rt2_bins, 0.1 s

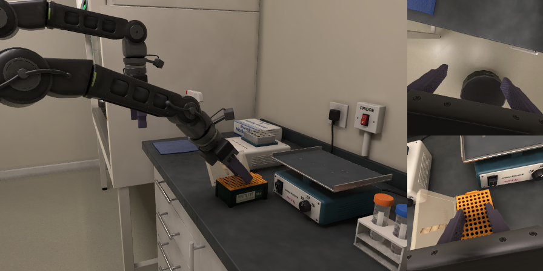R 820 -18 71, 66 5 -75, 7 -100 0, 44. L 591 246 188, 0 0 -100, 0 -100 0, 110. Camera 416 -726 412, 36 89 -27, 93 -38 0

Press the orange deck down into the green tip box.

0 128 128 123 128 128 128 152 127 128 128 128 128 128 0
